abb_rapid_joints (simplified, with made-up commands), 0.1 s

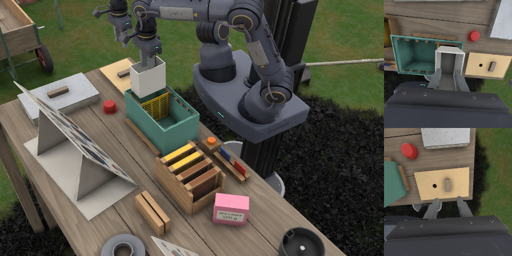R joints -15 11 -29 100 -15 67 -14, 408 -339 183, 0 0 -100, 10 -99 0, 45. L joints -41 38 3 75 -17 82 55, 425 -69 239, 0 0 -100, 11 -99 0, 33. Torso joints 501. Base. Camera 903 936 1049, -40 -59 -71, -85 52 4
T_ROB_R: MoveAbsJ [-14.8,11.0,-28.7,99.6,-15.5,66.9,-13.7], v10, fine, tool0;
T_ROB_R: g_MoveTo 44.5;
T_ROB_L: MoveAbsJ [-41.1,38.4,3.1,74.6,-16.6,81.7,55.0], v10, fine, tool0;
T_ROB_L: g_MoveTo 33.1;
Set_torso [501.4];
Set_base [0.0,0.0,0.0];

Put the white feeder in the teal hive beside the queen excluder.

T_ROB_L: MoveAbsJ [-41.0,38.6,3.1,75.1,-16.6,80.9,55.0], v20, fine, tool0;
T_ROB_L: g_MoveTo 35.8;
